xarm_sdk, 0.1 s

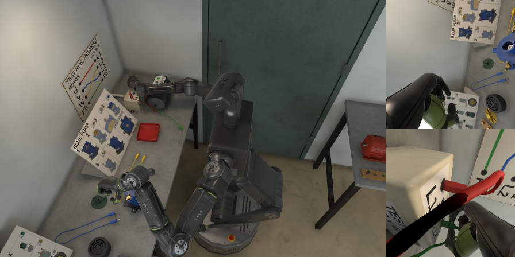R 675 -486 912, -2 -87 -49, 100 -3 1, 0, tips 16 38 104, 22 59 107, 7 45 62, -10 43 56, -22 42 51. L 443 417 1171, 28 50 -82, -87 49 0, 8, tips 17 -30 106, 18 -64 108, 6 -43 75, -10 -40 66, -21 -39 60. Base. Camera -5 792 2220, 15 -59 -80, -98 -21 -3
right.set_servo_cartesian([675.1, -485.7, 911.7, 178.6, 60.8, 87.2])
right.set_gripper_position(0)
right.move_thumb(16.5, 38.1, 104.3)
right.move_index(22.3, 59.1, 106.9)
right.move_middle(6.7, 45.1, 62.3)
right.move_ring(-10.1, 43.0, 55.8)
right.move_little(-21.8, 41.6, 50.9)
left.set_servo_cartesian([443.2, 417.2, 1170.7, -179.9, 35.1, -119.2])
left.set_gripper_position(72)
left.move_thumb(17.1, -30.4, 106.2)
left.move_index(17.6, -63.8, 108.1)
left.move_middle(6.1, -43.3, 74.6)
left.move_ring(-9.9, -40.1, 66.1)
left.move_little(-21.1, -38.8, 59.8)
base.move(0.0, 0.0, 0.0)

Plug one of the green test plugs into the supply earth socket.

right.set_servo_cartesian([673.3, -485.8, 907.7, 179.7, 60.9, 88.1])
right.set_gripper_position(18)
right.move_thumb(14.5, 35.1, 105.3)
right.move_index(20.3, 62.1, 106.9)
right.move_middle(6.8, 44.4, 63.1)
right.move_ring(-10.2, 43.3, 55.6)
right.move_little(-21.3, 41.2, 51.2)
left.set_servo_cartesian([442.9, 417.4, 1170.8, -179.8, 35.1, -119.2])
left.move_thumb(17.0, -30.6, 106.2)
left.move_index(17.5, -63.6, 108.0)
left.move_middle(6.0, -43.4, 74.6)
left.move_ring(-9.9, -40.6, 65.9)
left.move_little(-21.7, -39.0, 59.3)
base.move(-0.1, -0.1, 0.0)
